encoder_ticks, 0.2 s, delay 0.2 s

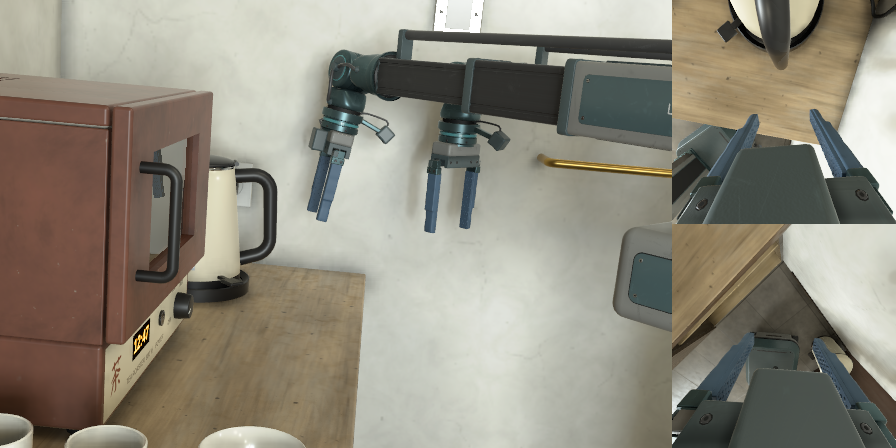R joints -11 103 108 0 -90 11, 653 -58 139, 0 0 -100, 0 -100 0, 80. L joints -8 155 189 -9 -86 70, 809 100 143, 9 15 -98, 88 -48 0, 69. Torso joints 739. Camera -239 1028 404, 72 -67 -20, -67 -74 8
1928,103,108,2048,1024,2168,80,1955,155,189,1941,1066,2840,69,739

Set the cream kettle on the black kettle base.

done
